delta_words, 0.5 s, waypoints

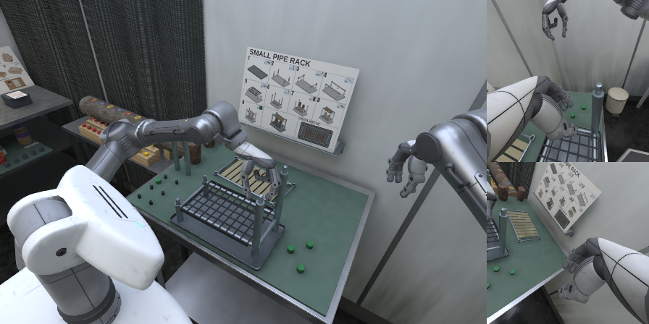R 380 409 480, -1 100 -1, 6 1 100, 35, tips 14 25 134, 26 77 136, 6 76 135, -11 43 71. L 65 520 548, 2 91 -42, -100 3 2, 34, tips 14 -26 134, 25 -76 135, 7 -76 135, -11 -43 71. Base. Camera 745, 3 60 80, 100 -4 0

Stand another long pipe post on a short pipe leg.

R right 0 tipaway 0 open 1t500500500i500500500m500500500r500500500 L left 51 up 39 away 59 ccw 7 open 1t500500500i500500500m500500500r500500500 B500500500
